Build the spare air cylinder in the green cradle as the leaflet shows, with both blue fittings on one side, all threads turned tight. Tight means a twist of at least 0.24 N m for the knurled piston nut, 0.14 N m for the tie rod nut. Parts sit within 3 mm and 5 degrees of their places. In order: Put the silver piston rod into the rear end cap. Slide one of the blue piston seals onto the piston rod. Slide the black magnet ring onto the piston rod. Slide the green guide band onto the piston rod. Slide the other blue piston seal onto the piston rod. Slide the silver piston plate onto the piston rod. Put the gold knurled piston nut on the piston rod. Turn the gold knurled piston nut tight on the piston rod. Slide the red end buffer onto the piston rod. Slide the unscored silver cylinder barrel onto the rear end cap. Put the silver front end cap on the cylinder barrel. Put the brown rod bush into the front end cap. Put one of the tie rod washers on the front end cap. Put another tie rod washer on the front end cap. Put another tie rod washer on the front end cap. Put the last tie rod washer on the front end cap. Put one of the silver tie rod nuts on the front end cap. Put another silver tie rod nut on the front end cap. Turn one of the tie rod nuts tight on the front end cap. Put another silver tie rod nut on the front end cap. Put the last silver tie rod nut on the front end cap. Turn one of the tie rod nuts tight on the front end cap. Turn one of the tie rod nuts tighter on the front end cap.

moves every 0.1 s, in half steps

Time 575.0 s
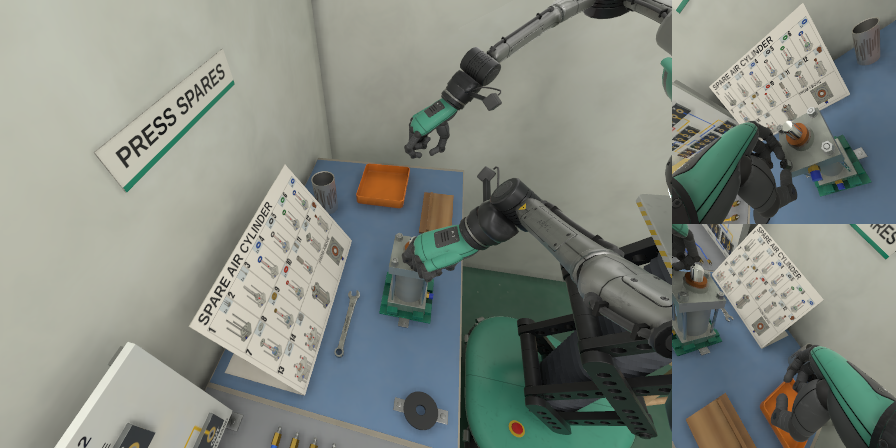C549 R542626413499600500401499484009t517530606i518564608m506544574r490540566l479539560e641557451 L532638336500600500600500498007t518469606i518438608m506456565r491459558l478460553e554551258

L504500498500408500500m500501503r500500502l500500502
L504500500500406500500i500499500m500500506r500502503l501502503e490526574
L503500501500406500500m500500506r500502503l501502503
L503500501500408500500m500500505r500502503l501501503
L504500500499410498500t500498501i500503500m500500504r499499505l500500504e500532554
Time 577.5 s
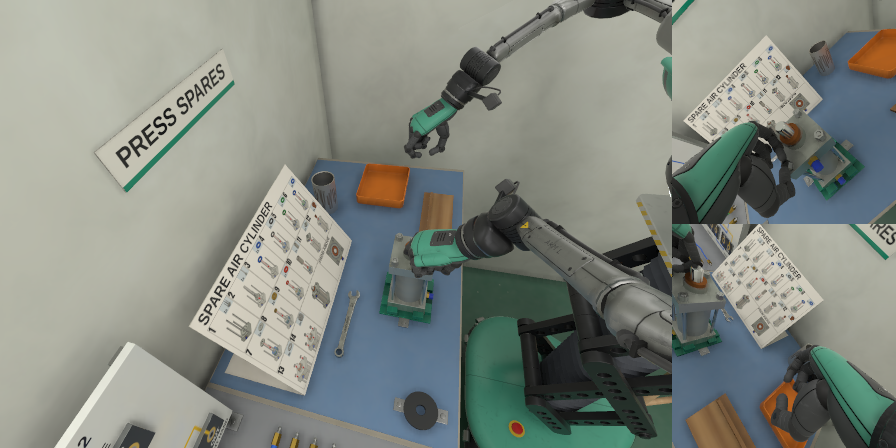C549 R542626413499600500401499484009t517530606i518564608m506544574r490540566l479539560e641557451 L532638336499600500590501457002t517466606i520441608m507456565r490459558l478460553e557549249

Lt500503500i500497500
Li500497500
L499500498500496500500i500497500
L497502499500482500500i499498500m500500502r500501502l501500501
L497504499500464500500m500501505l501501502
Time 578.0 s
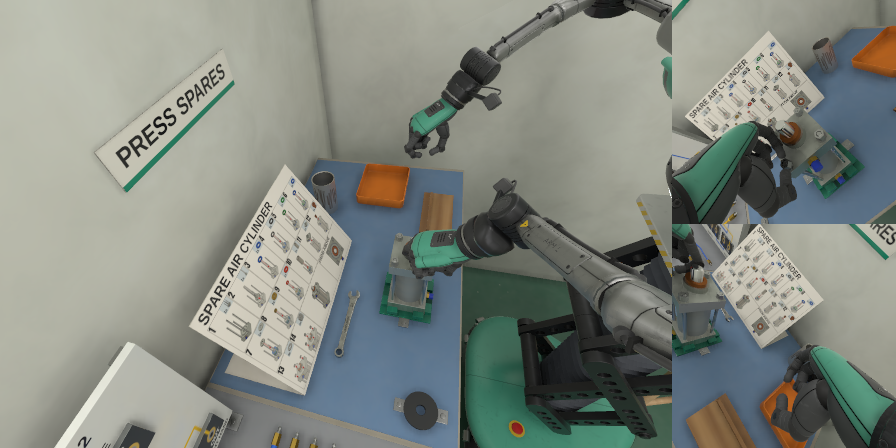C549 R542626413499600500401499484009t517530606i518564608m506544574r490540566l479539560e641557451 L532639336500600500593500463007t517469606i519437608m507456566r490459558l478460553e556550250

L500502500500440500500i499500500m500500506l501502503
L502500499500420500500m500500506r500500502l501502503
L502500499500410500500l500500502e482520572
L502500499500408500500i499500500r500500502l500500502
L503498501500408500500m500500501r500500502e490526570
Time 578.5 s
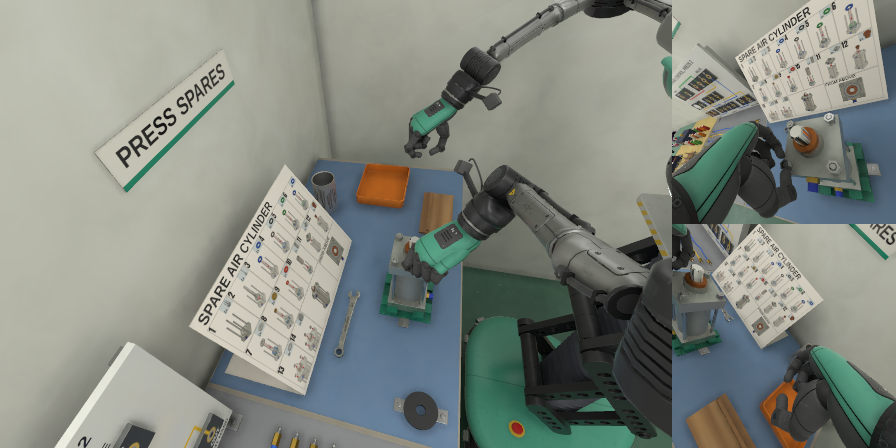C549 R542626413499600500401499484009t517530606i518564608m506544574r490540566l479539560e641557451 L532639336500600501594500533007t517469606i518437608m506457573r490460562l479462557e552555266

L504500500500408500500t501501501r500500502
L503500501498408501500r500500502l500499501e498528564
L503500501499410498500t500498500i500503499m500500501r500500503l500499502
L504498503499418498500t500495500i501506500e503518546
L503502501500430500500t500497500e504504538
